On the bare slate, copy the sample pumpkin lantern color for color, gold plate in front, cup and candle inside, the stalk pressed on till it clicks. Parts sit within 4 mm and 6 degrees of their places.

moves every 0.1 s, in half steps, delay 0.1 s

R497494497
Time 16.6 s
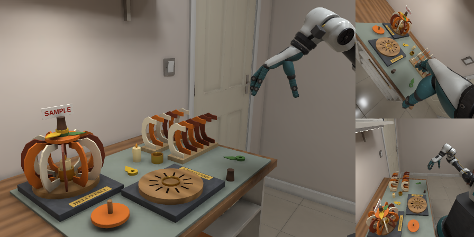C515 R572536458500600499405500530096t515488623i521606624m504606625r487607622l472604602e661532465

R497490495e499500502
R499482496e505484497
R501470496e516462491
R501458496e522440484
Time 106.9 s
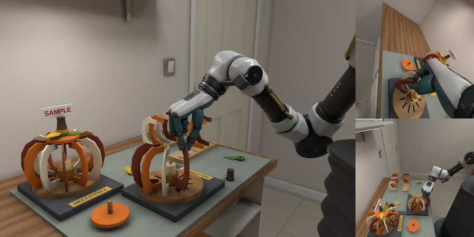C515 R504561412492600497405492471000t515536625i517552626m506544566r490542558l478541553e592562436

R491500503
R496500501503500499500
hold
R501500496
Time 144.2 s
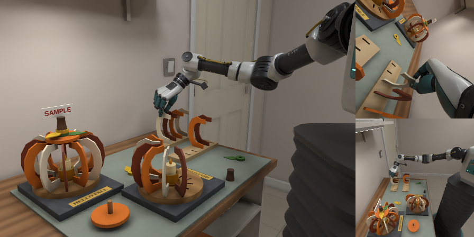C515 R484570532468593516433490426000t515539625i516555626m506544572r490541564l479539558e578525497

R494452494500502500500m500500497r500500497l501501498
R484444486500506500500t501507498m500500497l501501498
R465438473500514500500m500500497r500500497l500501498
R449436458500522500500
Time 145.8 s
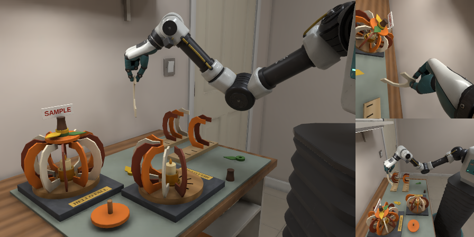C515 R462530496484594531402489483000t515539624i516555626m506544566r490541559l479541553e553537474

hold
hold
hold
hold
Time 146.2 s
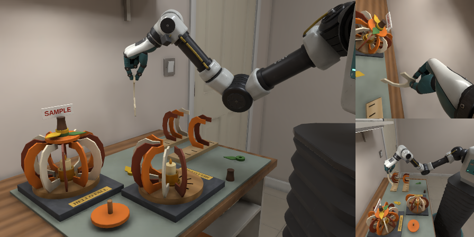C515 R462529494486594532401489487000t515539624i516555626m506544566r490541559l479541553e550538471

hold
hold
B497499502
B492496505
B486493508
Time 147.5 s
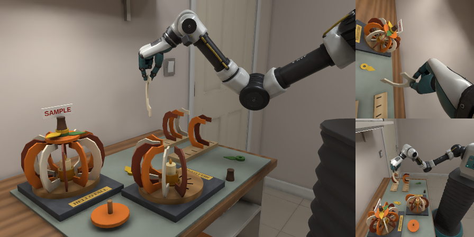C515 R476529492482594530404490476000t515539624i516555626m506544566r490541559l479541553e564538478

B450474530
R504496499 B450474530
B451475530
B452475530
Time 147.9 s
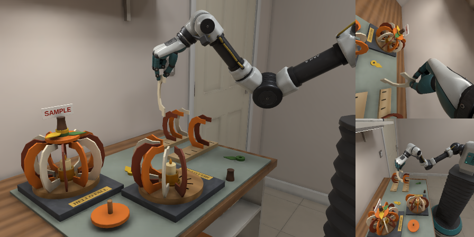C515 R487528492480594529406489468000t515539624i516555626m506544566r490541559l479541553e576538485

B453476528
B455477527
B458479525
B462480523
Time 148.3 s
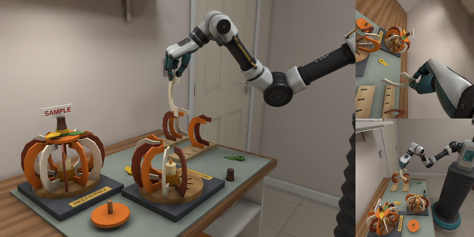C515 R497528492477594527409489460000t515539624i516555626m506544566r490541559l479541553e586538493

B465482521
B470485518
B475488515
B481491512
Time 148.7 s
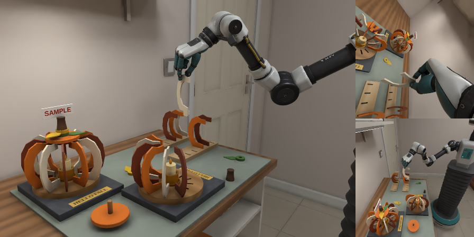C515 R505528494476594525411489455000t515539624i516555626m506544566r490541559l479541553e594538499

B487494508
B493496504
hold
hold
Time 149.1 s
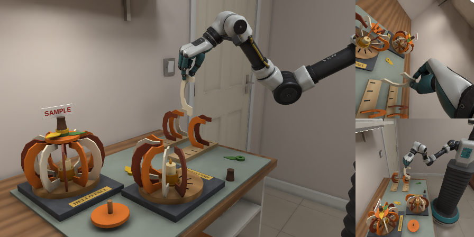C515 R507528494475594525412489453000t515539624i516555626m506544566r490541559l479541553e597538502

hold
hold
hold
hold
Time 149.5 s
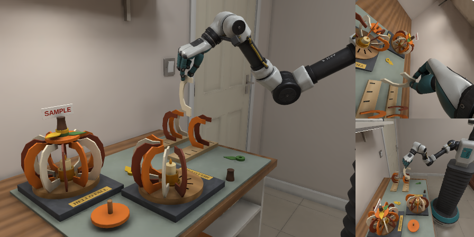C515 R506529493475594525412490453000t515539624i516555626m506544566r490541559l479541553e597538502

R502498494500502500500
R500504487500504500500
R497512478500510500500
R494520468500514500500
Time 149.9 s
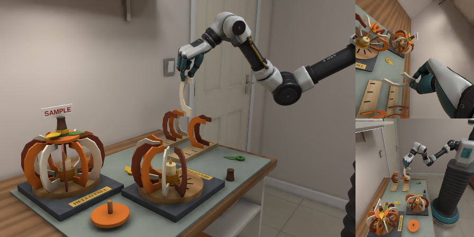C515 R506529492476594525412490455000t515539624i516555626m506544566r490541559l479541553e597538501

R491528459500520500500
R490536448500524500500
R487544437502530501500
R485550425502534501500
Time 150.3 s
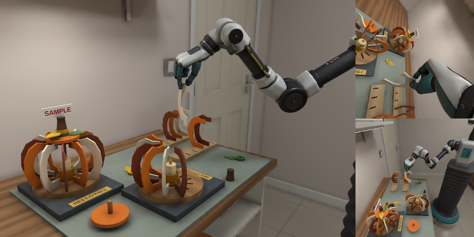C515 R504536485480594528406490467000t515539624i516555626m506544566r490541559l479541553e596542489

R486556417502538501500
R486558415502538501500
R488558416502538501500
R489552418501536503500
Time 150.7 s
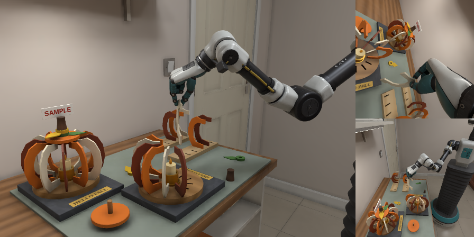C515 R501547470488594533401490491000t515539624i516555626m506544566r490541559l479541553e597545467

R493550426499534502500
R496542435499530502500
R498534449500524500500
R501526458502516501500
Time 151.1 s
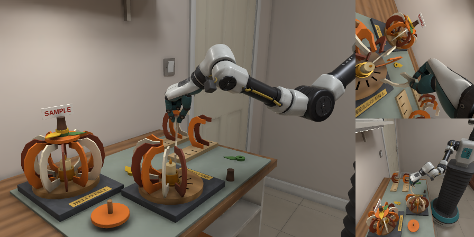C515 R499557456495594534401490513000t515539624i516555626m506544566r490541559l479541553e599542453

R501516471502512501500
R502510482
R501502490499504502500
R503498497
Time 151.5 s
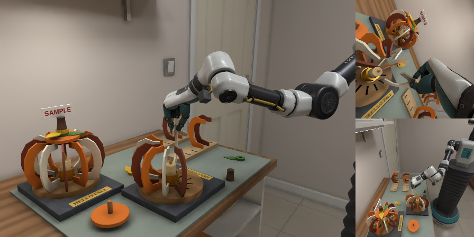C515 R499561451497593536403490520000t515539624i516555626m506544566r490541559l479541553e598539448

hold
hold
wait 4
R502496501
hold
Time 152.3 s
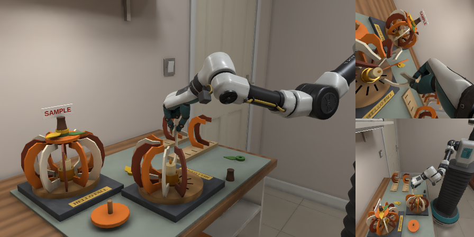C515 R499561451497594535403489521000t515539624i516555626m506544566r490541559l479541553e599539448

hold
hold
R505496497501500498500
R505498497501502496500
R503500497
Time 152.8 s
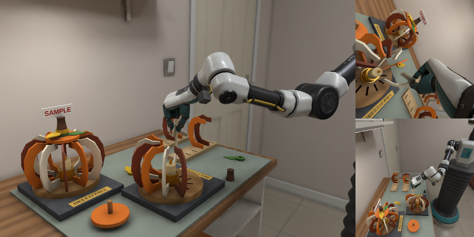C515 R499561451497594535403489521000t515539624i516555626m506544566r490541559l479541553e598539448

R503502497
hold
R504498499
hold
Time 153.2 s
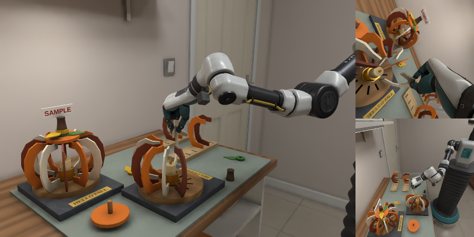C515 R499562451499593536403491521000t515539624i516555626m506544566r490541559l479541553e598539448

hold
R502498501
R500500500
R500502500
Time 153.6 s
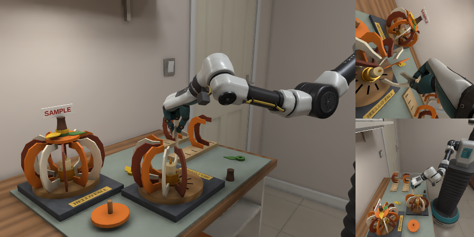C515 R499562451499593536403491521000t515539624i516555626m506544566r490541559l479541553e598539448

R503502499
R503502499
R503502499
R503502499
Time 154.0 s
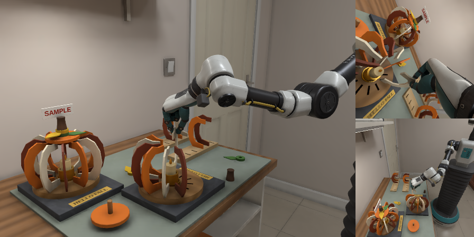C515 R499563451499593536403491521000t515539624i516555626m506544566r490541559l479541553e598539448

R504502499
hold
hold
hold
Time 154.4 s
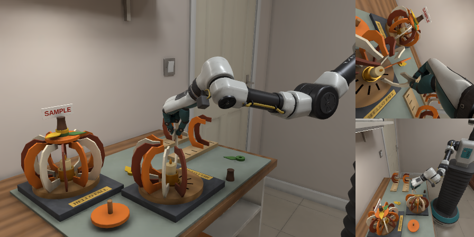C515 R499564451499593536403491521000t515539624i516555626m506544566r490541559l479541553e598539448

R503500497
R503506497
R504510495
R505508497
R505504497
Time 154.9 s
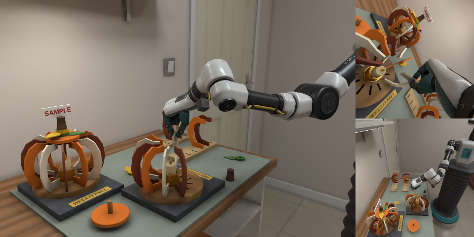C515 R499566451499593536403491521000t515539624i516555626m506544566r490541559l479541553e599539448

R503502499t501506498i501495498r500501499
Rt500502500i500498500r500501500
Rt500499500i500501500r500500501
Rt500496500i500503500r500499500
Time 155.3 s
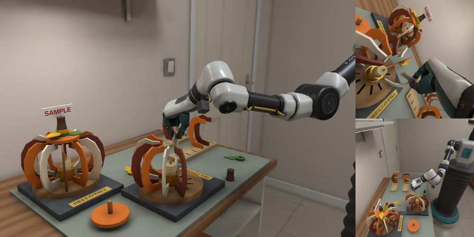C515 R499567451499593536403491521000t515539625i516556626m506544566r490542558l479541553e599540448

Rt500495499i499505499
Rt500493499i499507499m500499503r500500502l500499502
Rt500495500i499505500m500498504r500500504
Rm500500507l501497503
